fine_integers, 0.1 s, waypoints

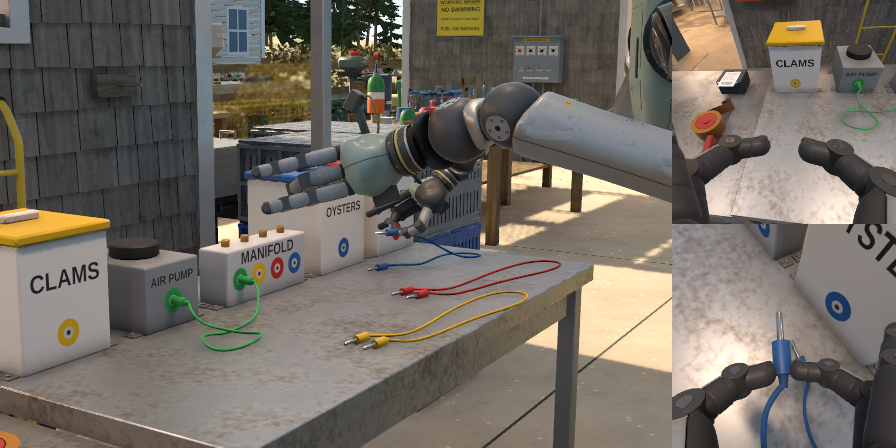R 585 -482 891, 62 34 -70, 60 -78 16, 10, tips 0 -15 129, 23 89 140, 0 12 131, -23 89 140. L 575 386 1101, 90 -20 -39, -27 -95 -15, 22, tips 0 21 129, 23 -99 132, 0 -19 131, -23 -100 131. Base. Camera 260 1617 1286, 21 -96 -17, -98 -21 0
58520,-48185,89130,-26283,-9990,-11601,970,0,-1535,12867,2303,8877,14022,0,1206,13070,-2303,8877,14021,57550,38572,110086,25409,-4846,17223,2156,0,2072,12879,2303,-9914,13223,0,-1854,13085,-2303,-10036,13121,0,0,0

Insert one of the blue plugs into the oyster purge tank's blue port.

58868,-47749,90288,-27278,-8262,-11884,0,0,-849,12523,2303,8914,14010,0,110,12370,-2303,8914,14010,57565,38589,110078,25550,-4660,17139,2153,0,2083,12908,2303,-10320,12819,0,-1909,13081,-2303,-10217,12941,27,76,1
